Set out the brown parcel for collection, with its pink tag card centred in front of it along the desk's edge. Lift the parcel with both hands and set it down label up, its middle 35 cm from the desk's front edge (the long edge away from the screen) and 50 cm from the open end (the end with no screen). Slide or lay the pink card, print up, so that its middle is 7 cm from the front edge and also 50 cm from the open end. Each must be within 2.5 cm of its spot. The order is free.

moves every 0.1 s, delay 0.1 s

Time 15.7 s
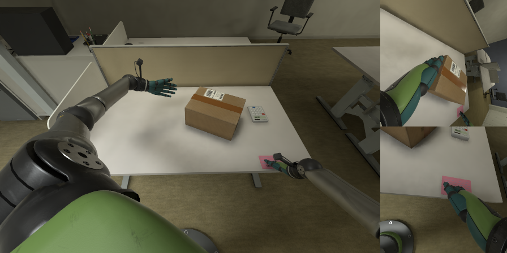C550 R588682324466591475534537586030t555604574i526641601m502656598r482646596l461622587e606588242 L475628421596513473485444418030t555396575i527357597m504346602r482355597l460378585e408591332

R461503501m502494507
R461503501i500499500m503494507
R461503501i501503496m503493508r500499501l499501498
R462503501l499502497e488503513
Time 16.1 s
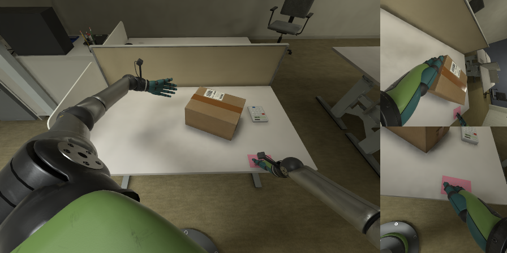C551 R572682325466591475534537586029t555604574i526639602m503656599r482645597l461622586e603589245 L475628421596513473485444418030t555396575i527357597m504346602r482355597l460378585e408591332

R461503501m503493508r500499501l499502498e487503514
R461503501m503493509e486505513
R460503501i500503496m502492509e485506513
R461503500i500499500l500501498e484506513
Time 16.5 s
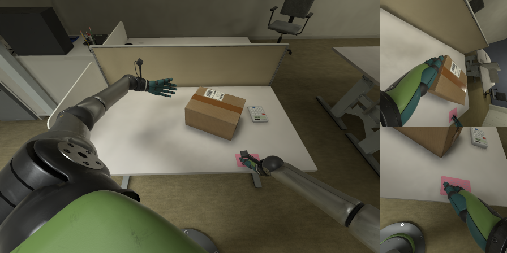C551 R557682327466591475534537586030t555604574i527641601m505655600r483644598l460623585e598591250 L475628421596513473485444418030t555396575i527357597m504346602r482355597l460378585e408591332

R460504500i500503496m501494507l500500499e483507513
R462504500m501494507r500501500l500499501e482507513
R462504500m501493507
R464503501m501493507
